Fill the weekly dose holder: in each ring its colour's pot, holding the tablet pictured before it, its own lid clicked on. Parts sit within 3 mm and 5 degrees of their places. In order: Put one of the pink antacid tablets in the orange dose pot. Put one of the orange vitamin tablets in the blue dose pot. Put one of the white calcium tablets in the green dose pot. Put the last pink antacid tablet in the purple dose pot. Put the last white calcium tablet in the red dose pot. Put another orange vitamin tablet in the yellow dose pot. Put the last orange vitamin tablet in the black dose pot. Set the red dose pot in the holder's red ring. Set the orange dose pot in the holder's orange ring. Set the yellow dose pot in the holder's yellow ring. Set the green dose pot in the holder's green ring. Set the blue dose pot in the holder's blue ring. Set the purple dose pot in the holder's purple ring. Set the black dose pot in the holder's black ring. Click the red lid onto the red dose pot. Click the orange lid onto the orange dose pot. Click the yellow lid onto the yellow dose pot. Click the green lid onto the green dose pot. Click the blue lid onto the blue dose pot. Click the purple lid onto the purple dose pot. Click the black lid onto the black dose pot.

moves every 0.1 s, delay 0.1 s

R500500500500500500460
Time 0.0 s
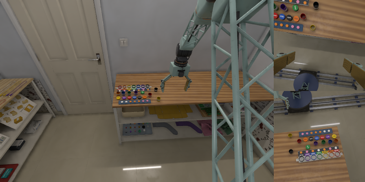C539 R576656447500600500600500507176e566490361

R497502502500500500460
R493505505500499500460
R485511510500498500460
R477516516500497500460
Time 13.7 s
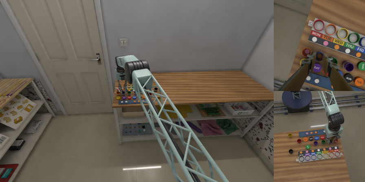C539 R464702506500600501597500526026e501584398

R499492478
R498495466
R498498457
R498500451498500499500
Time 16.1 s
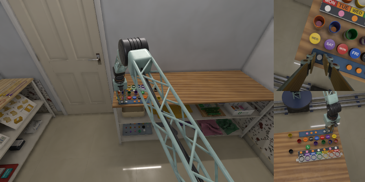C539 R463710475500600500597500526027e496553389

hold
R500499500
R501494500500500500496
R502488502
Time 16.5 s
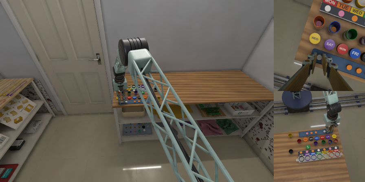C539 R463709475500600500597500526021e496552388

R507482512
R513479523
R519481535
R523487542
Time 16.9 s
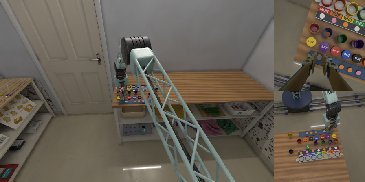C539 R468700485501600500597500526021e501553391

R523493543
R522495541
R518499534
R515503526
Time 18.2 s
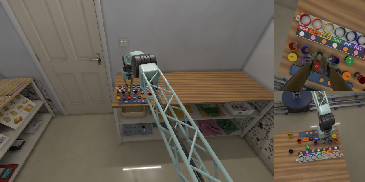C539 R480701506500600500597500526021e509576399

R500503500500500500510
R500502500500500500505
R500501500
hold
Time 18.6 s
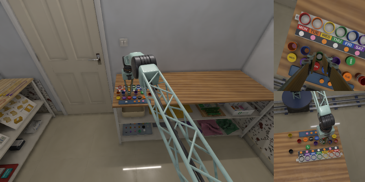C539 R480702506500600500597500526029e509577400

hold
hold
R500499500
R501495499
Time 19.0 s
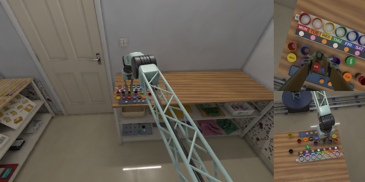C539 R480702506500600500597500526026e509577400

R504491497500500500503
R514490489
R525493481
R534496475
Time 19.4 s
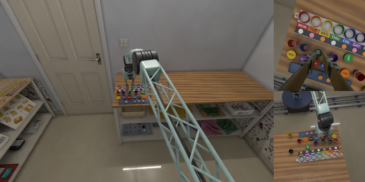C539 R485699502500600500597500526029e513565398

R539500472
R540503470
R540504470
R537506472
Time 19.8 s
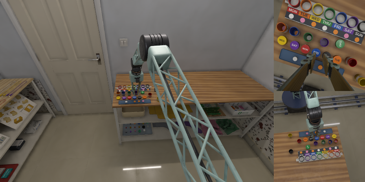C539 R503700489499600501597500526029e522546394

R533507475
R527508479
R520508484
R512508492499500499500
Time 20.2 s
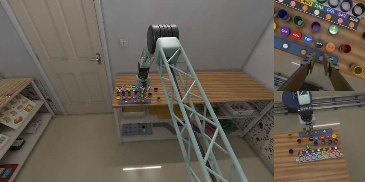C539 R514703480499600501597501526029e528540393

R505507497
hold
hold
R500499500
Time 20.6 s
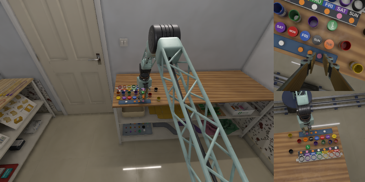C539 R516705479500600500597500526029e530540393

hold
R500501500
R500504500
R500508500
R500510500
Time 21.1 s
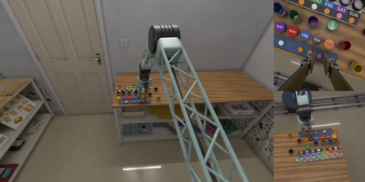C539 R516706479500600500597500526029e530541394

R500510499
R500508499
R500505500
hold
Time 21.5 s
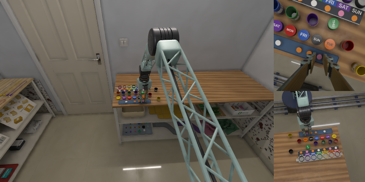C539 R516710478500600500597500526029e529544394

hold
R500499500500500500489
hold
R500500500
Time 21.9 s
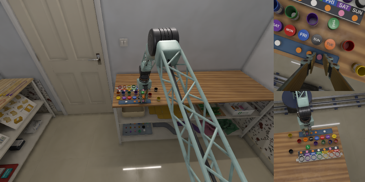C539 R516710479500600500597500526024e529544394

hold
R500499500
R499495501
R498489503500500500496
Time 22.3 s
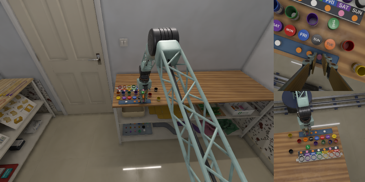C539 R516709479500600500597500526021e529543394

R493482511
R487478521
R479481532
R475488539
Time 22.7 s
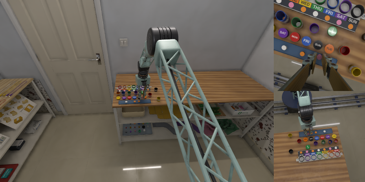C539 R511701487500600499597500526021e527545395

R474493541
R476496538
R479499532
R484503526
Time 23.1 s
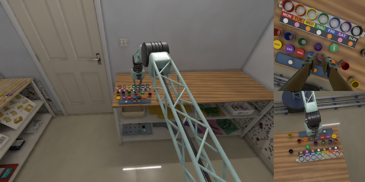C539 R500698503501600498597500526021e521564399

R491506516
R496507508
R499505503
hold
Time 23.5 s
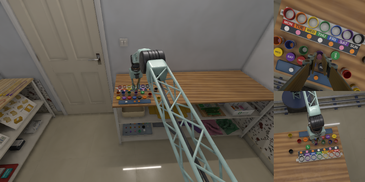C539 R498700508500600500597500526021e520571401

hold
hold
R500503500
R500505500
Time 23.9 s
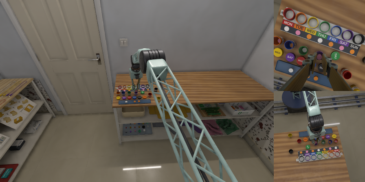C539 R498700508500600500597500526021e520571401

R500505500
R500503499500500500510
R500502499500500500505
R500501500
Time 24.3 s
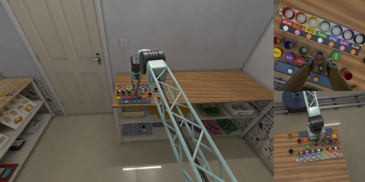C539 R498702507500600500597500526028e520571401

hold
hold
hold
R500499500
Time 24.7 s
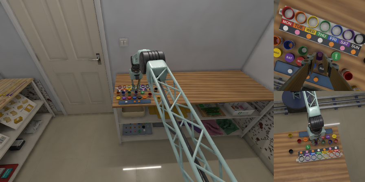C539 R498702508500600500597500526026e520572401

R499495498
R496491494500500500503
R487490483
R478493472
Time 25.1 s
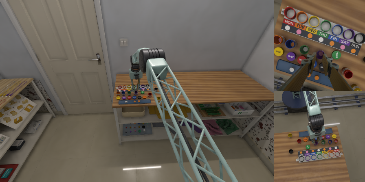C539 R495699504500600500597500526029e518565399

R471498463
R468503459
R468506459
R470507462
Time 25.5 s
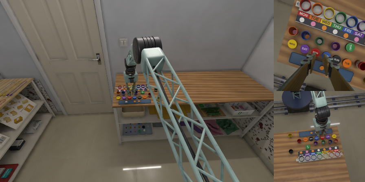C539 R482700487500600501597500526029e510549392

R476508469
R482509477
R489509486
R495508494
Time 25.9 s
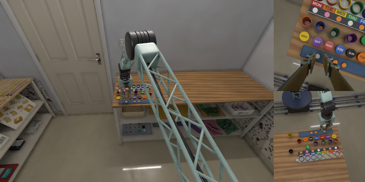C539 R474704476500600501597499526029e503545389

R499504498
hold
hold
hold
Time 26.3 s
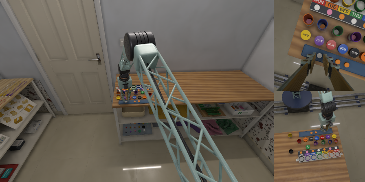C539 R473705476500600500597500526029e503546389

R500505500
R500508500
R500511500
R500510500
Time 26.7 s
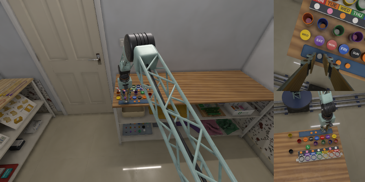C539 R473708476500600500597500526029e503549390

R500507500
R500504500
hold
R500500500500500500488
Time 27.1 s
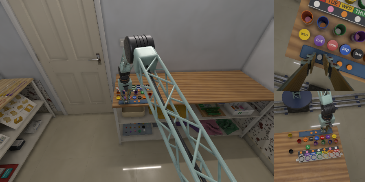C539 R473710476500600500597500526029e503550390

hold
hold
hold
R501500500
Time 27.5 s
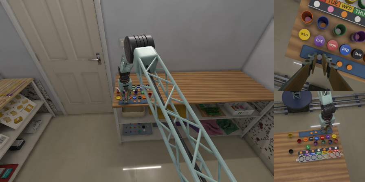C539 R473710476500600500597500526021e503550390

R503495501
R507490503
R520486508
R534486513
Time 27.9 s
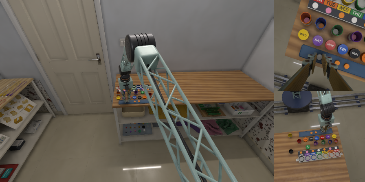C539 R478706478500600500597499526021e506547390

R544487516
R549489518
R551492519
R552493520
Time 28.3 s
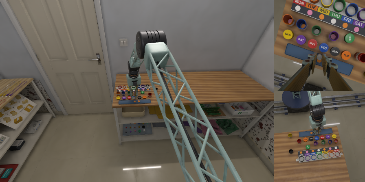C539 R498701485499600499597501526021e519546393

R552494520
R551494519
R549495519
R546497518
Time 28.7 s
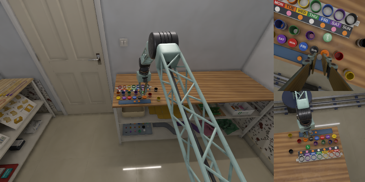C539 R521699494499600499597501526021e534549397

R539499515
R531501511
R519504507
R510506504
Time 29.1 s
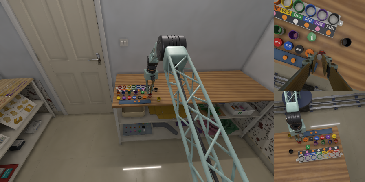C539 R534699499499600499597501526021e541552399

R503504502
hold
hold
hold
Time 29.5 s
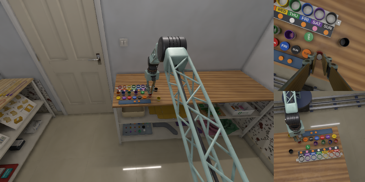C539 R535700499500600500597500526021e542553399

hold
R500503500
R500505500
R499505500
R499503500501500500510
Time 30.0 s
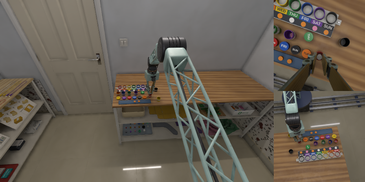C539 R535702499500600500597500526021e542555400

R500501500501500500505
hold
R500500499
R499499499
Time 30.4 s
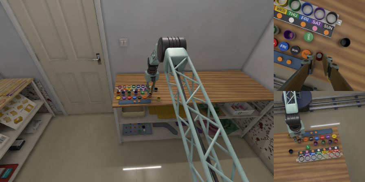C539 R535702499500600500597500526026e542554400

R498495499
R495491497500500500503
R485491489
R474494481
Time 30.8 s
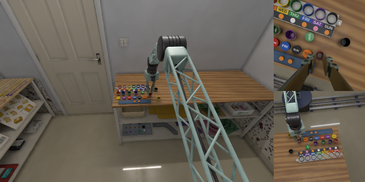C539 R533699498500600501597500526027e540550398

R465499475
R461503472
R462507472
R465507474
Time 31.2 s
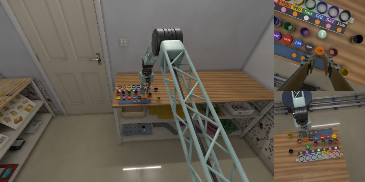C539 R518700487500600501597499526029e530541393

R471509479
R478510485
R488509491
R495507496
